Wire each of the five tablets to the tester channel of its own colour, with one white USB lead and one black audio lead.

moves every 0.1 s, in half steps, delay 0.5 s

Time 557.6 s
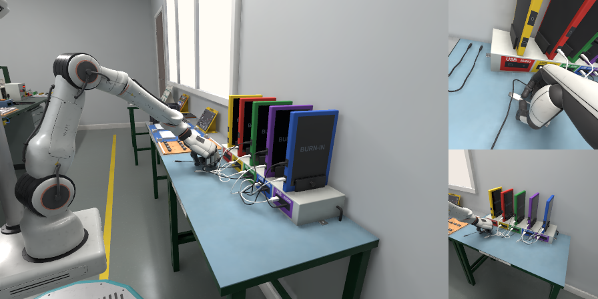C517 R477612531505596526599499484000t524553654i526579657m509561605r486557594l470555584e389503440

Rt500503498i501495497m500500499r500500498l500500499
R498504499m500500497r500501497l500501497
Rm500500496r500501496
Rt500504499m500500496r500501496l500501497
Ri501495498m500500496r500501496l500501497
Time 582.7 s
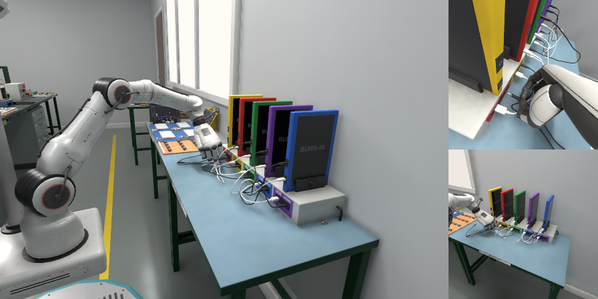C517 R491605532522595523538513408000t524555655i528574657m510564589r485561579l468560572e403520462

R509502501
R507498500
Rt502506497i501494497
R503494500t502508496i501493496
R502492501t503509496i502492496
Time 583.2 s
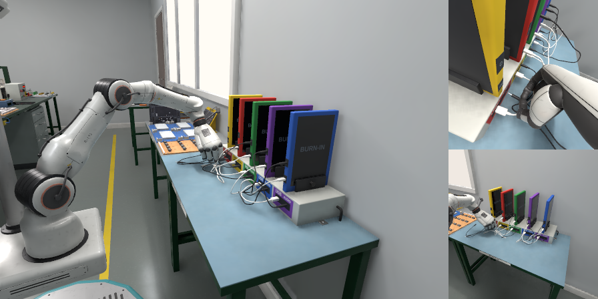C517 R493607531523595522535513407000t523555655i527574657m510564588r485561579l468560572e404522463

R502492501t503510495i502490495
R502492501t503511495i502489494
R502492501t503513494i502488493
R502492501
R503492500
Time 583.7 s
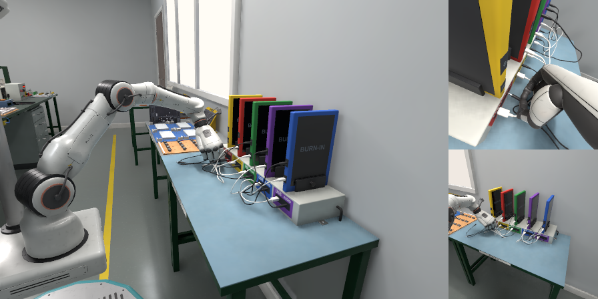C517 R493607532523595522535513407000t523555655i527574657m510564588r485561579l468560572e405522463

R502492497t502510495i502490494
R502490497t502508496i501492496
R502488497t502509495i502491495
R502490497t502511495i502490494
Rt503512494i503489493
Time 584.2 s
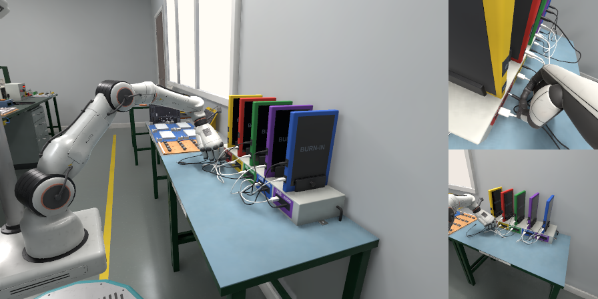C517 R494605532524595522535513407000t523555655i526574657m510564588r485561579l468560572e405522464

Rt503513493i503488492
Rt502512494i501489493
R500496500i498487491
Rt503515492i499484490m500500501
R502498501t505522488i505480487r500500501l501499501
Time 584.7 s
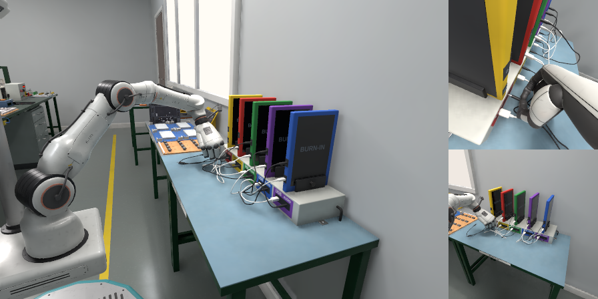C517 R494604532523595522535513407000t523555655i527574657m510564588r485561579l468560572e405522463

R506494502t504518490i503483489r500501500l501500500
R508494503t504514492i503486491m500501499r500501499
R510494502t504517491i503484490
R512494504t504520489i503481488
R514494505t505522487i504479485
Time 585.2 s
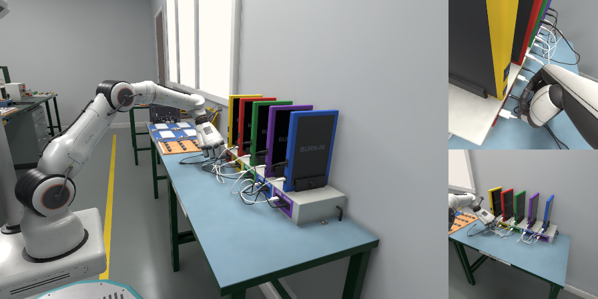C517 R494604532523595522535513407000t523556655i527574657m510564589r485561579l468560572e405523464

R511496505t506525485i505476483m500499501
R511496505t507527483i506474481
R512496504
hold
R512496504501498498500
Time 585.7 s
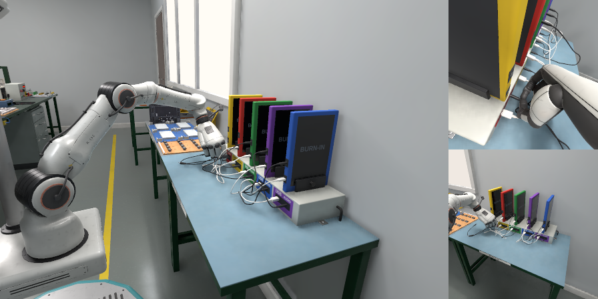C517 R496603533523595522535513407000t522556655i527574658m510565588r485562579l469560572e406524465

hold
Rt507526484i506474481
R507496500t506519489i504482487m500500503r500499502l501499502
R505494496t504505496i501497495m499498510r500496508l501497506
R502494497t503494499i499508498m499500510r500496512l502495509
R501496496t504492500i499510499m500499507l501498509
R496496495t503492501i499510501m500500503r500500506
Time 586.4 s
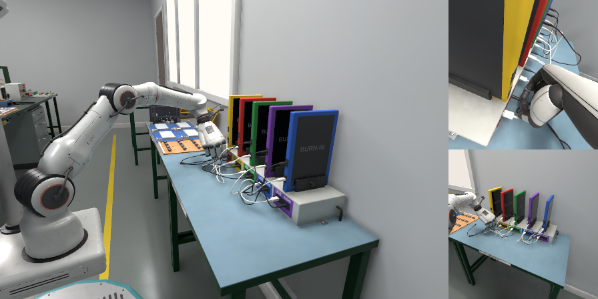C517 R496603533523595522534513407000t521556655i526574658m510564589r485562579l469560572e407525465

R492496494t500497501i499504501m500500503r500500503l500500503
R489488495m500500503r500500502
R489482492t499498500i499501500m500500503
R481476489500492500500i500501500m500500503
R473478486498484499500m500500503
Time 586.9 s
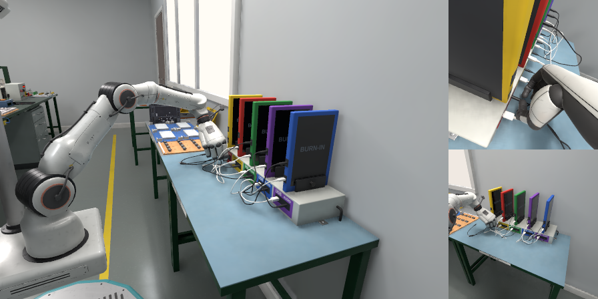C517 R496603533523595522535513407002t525549655i526584656m509562600r486557592l470556583e406524464

R473480486498476499500
R476488485496468499500
R479490485496464499500
R479492485496464499500
R480492483497464498500
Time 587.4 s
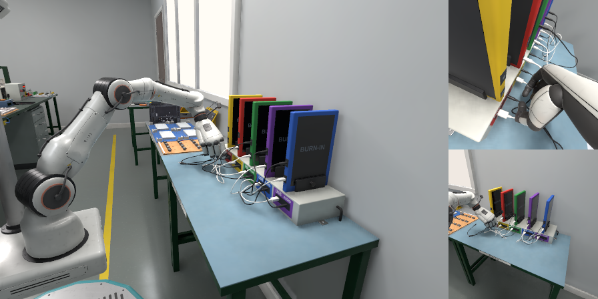C517 R492599531523595523541512410006t524547655i525587657m509562604r486557594l469555584e402518460

R478496482497464498500
R478496482497464498500
R480498483497464498500
R480498483497464498500
R481500482497464498500
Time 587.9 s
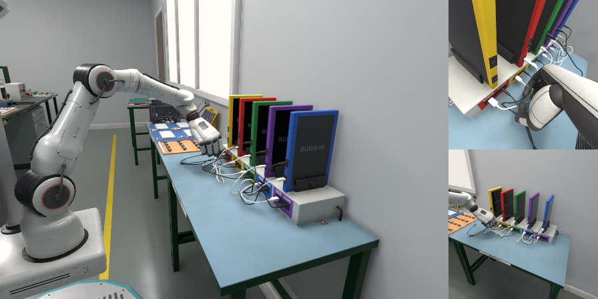C517 R486597528515595526568508428006t524547655i525587657m509562605r486557594l469555584e394508448

R481500482498464496500
R480502483500464497500
R480502483500466497500
R481502482498466496500
R486504485498470496500
